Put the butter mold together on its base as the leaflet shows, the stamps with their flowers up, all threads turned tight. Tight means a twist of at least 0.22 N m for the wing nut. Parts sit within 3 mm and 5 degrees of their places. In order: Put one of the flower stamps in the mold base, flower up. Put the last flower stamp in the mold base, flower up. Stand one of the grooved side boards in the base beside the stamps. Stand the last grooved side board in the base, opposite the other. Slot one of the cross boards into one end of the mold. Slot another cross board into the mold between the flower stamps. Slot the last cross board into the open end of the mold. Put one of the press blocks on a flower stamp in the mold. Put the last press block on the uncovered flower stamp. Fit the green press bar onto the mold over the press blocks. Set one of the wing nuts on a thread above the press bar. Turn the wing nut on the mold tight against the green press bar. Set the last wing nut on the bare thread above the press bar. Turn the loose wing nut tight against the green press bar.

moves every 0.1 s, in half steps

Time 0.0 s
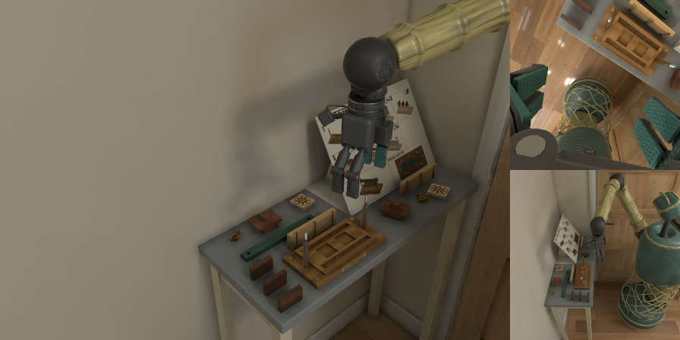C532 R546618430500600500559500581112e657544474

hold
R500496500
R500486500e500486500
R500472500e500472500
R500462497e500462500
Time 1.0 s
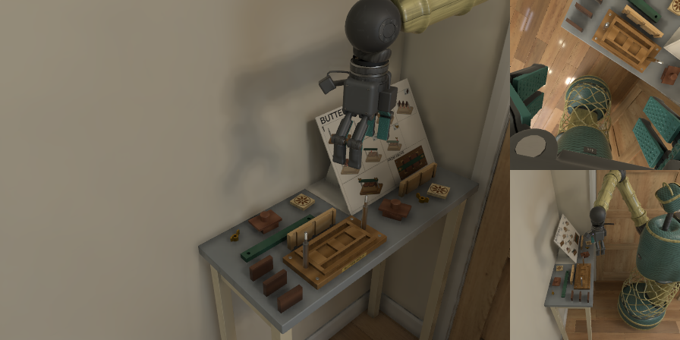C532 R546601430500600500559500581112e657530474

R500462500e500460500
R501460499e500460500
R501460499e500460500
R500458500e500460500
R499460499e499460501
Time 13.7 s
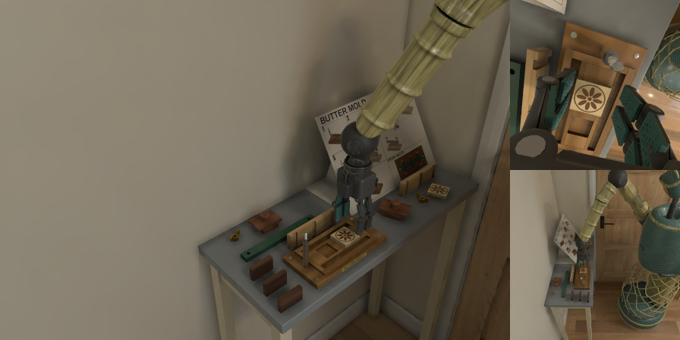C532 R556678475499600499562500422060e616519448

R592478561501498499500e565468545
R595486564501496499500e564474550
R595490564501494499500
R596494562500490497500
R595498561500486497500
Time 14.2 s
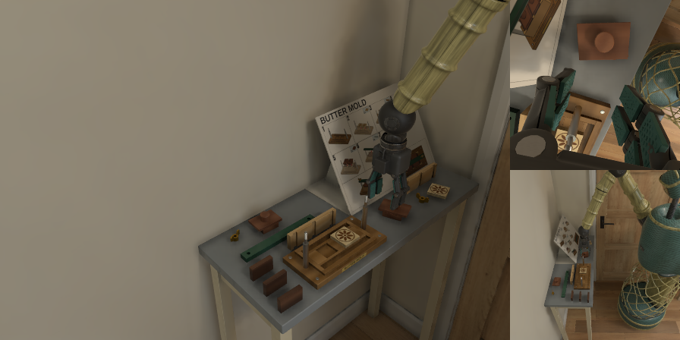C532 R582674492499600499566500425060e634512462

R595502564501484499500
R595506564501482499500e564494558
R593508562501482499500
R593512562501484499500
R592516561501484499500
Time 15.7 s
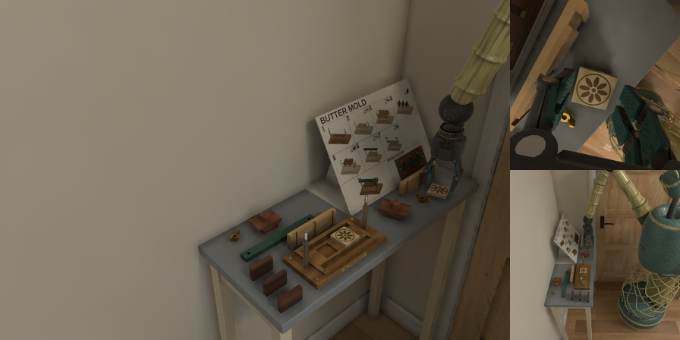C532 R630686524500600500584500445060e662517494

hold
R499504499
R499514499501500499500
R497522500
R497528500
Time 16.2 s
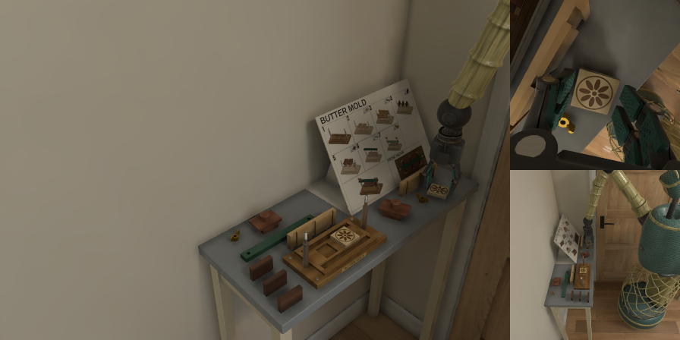C532 R629689524501600500584500445060e659519494

R500524500
R500516500501500501484
hold
hold
hold
hold
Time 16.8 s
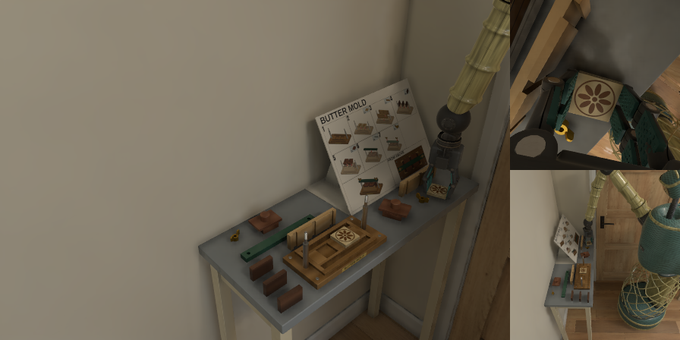C532 R629693524500600501584501445053e656521496

R500492500
R497478497
R483458486501502499500
R462440473501504499500e506460452
R441432457499506499500e499458442
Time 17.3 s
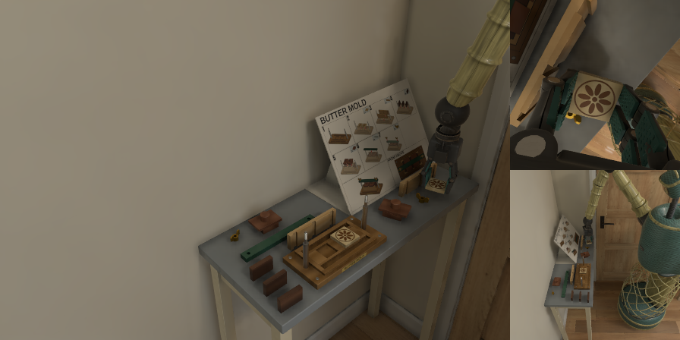C532 R625685522500600502583501444053e658515489

R425434448497508500500e486462432
R415440440500508500500e475468429
R410446438500508500500e472474432
R408450436499508501500
R408456436499510501500
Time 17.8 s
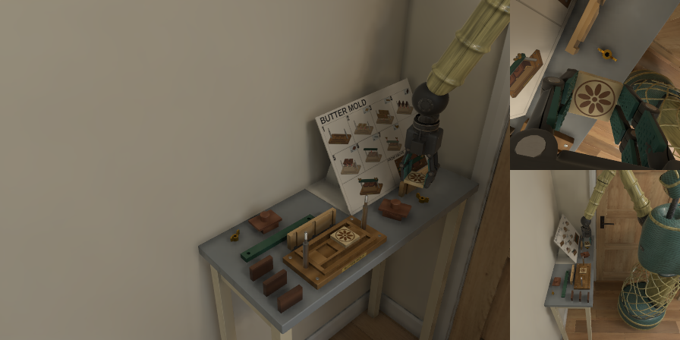C532 R605670507501600502579500439053e650507469

R405460436499510501500
R402464433499508501500e463494443
R402470433499508501500e460498446
R404474435499510501500e456504445
R402482433499510501500e452510446
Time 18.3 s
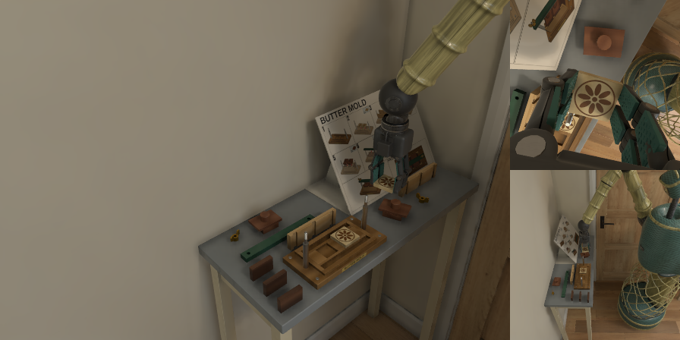C532 R576659488501600501572500431053e638505451

R401488432499510501500e448514448
R400498433500510500500e442520450
R400508433500510500500
R402526433500508503500
R410544438500508503500e431544473
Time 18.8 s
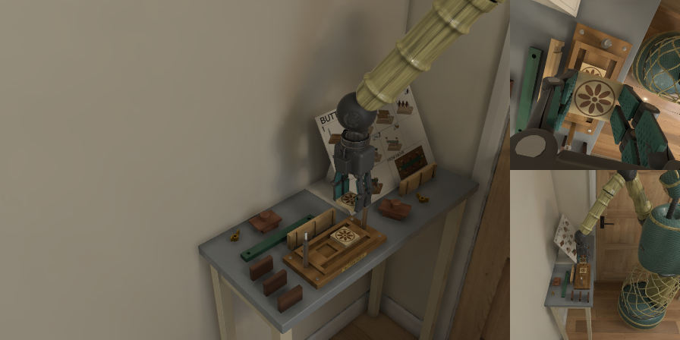C532 R552659471502600501566499425053e621512437

R427566449499508501500e434552507
R443584463499506501500e441558534
R465584479e449554537
R483574489e459546524
R496552496
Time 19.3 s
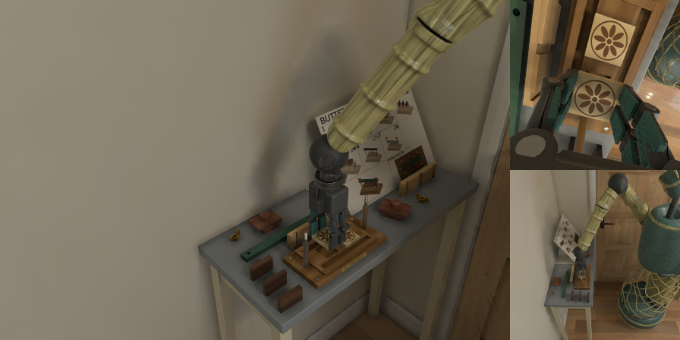C532 R536678460502600500562499422053e605526441

R501534499
R501516501
R501506501
hold
hold
R500500500
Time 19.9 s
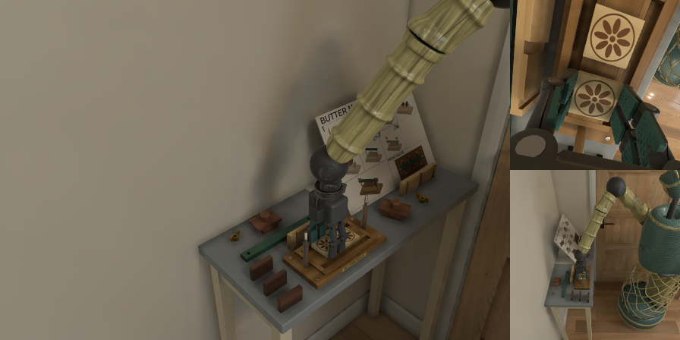C532 R536685460501600500562500422053e603529442

R501502501500502500500
R503504503499502501500
R503508503
R501508501
R500508500
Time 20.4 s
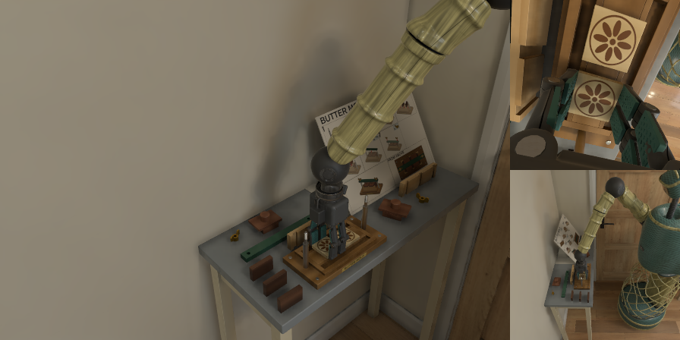C532 R536687460500600500562499421053e602530443

R500508500
R500510500
R500510500
R500500500
hold
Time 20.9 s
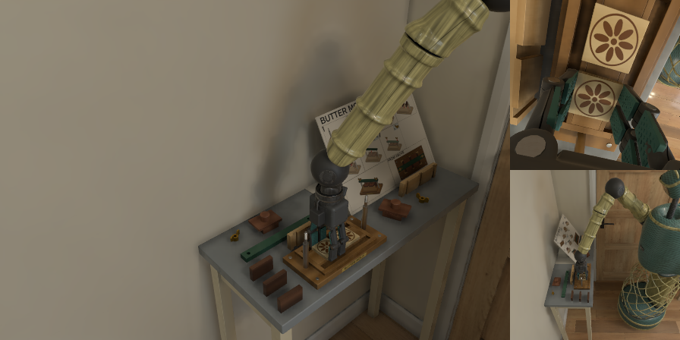C532 R536688460501600500562500421053e602531443

hold
hold
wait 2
R500500500500500500510
hold
hold
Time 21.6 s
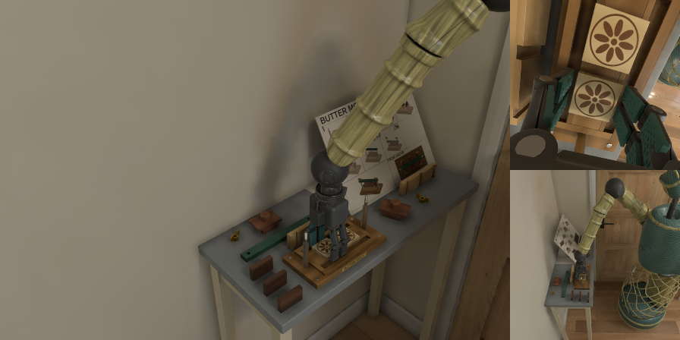C532 R536688460501600500562500421063e602531443

hold
hold
R501490499
R501478499
R503454503
R507428507500500500466
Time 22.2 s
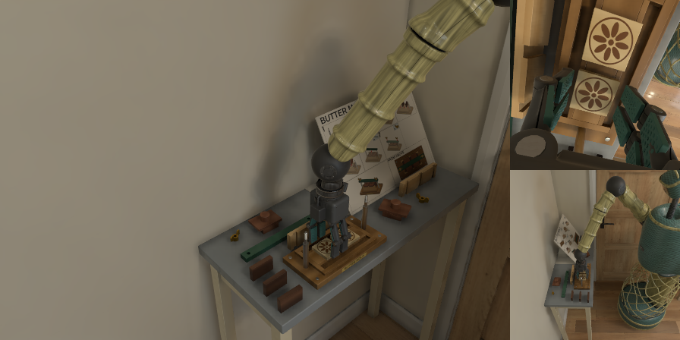C532 R537683461500600500562500421063e604528442

R521412518
R537406534e572440510
R555416550e578442524
R568432562e576450531
R576452571e574460537
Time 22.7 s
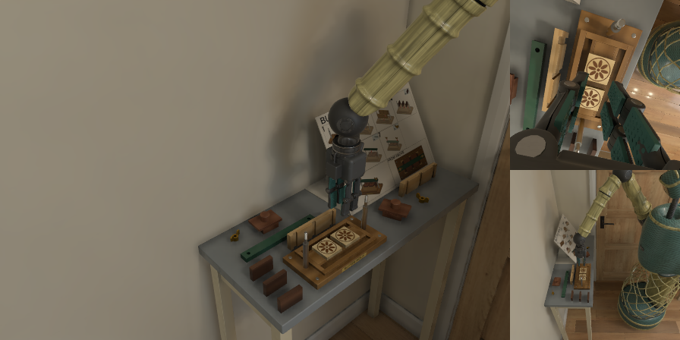C532 R548660471500600500562500421029e624512445

R581466575501502499500e569468541
R583478578
R586488581
R586498578
R586504578e552492550
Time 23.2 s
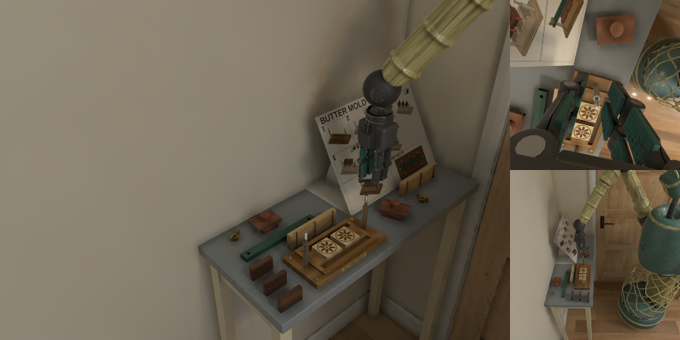C532 R569655490500600500561500421029e641506458

R585510579e552496552
R585514579e548500551
R585520579e544504550
R583524578e540508551
R582532576e537512551
